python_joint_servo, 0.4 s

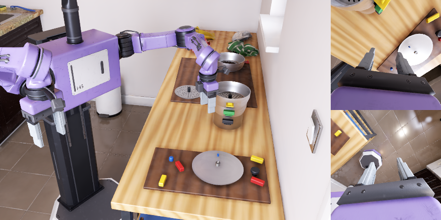R joints 161 51 30 85 85 121 -31, 483 -399 358, -1 0 -100, 8 -100 0, 60. L joints 101 48 87 91 -47 -118 -38, 553 249 190, 3 6 -100, 87 -50 0, 60. Torso joints 735. Base. Camera 1181 -736 871, -56 64 -52, 75 66 0
right.servo_j([2.804, 0.882, 0.523, 1.487, 1.492, 2.105, -0.546])
right.gripper.move(0.060)
left.servo_j([1.756, 0.836, 1.512, 1.585, -0.824, -2.052, -0.661])
left.gripper.move(0.060)
torso.move(0.735)
base.move(0.000, 0.000, 0.000)

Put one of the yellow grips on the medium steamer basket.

right.servo_j([2.803, 0.883, 0.524, 1.488, 1.492, 2.104, -0.545])
left.servo_j([1.667, 0.569, 1.522, 1.534, -0.970, -1.947, -0.750])
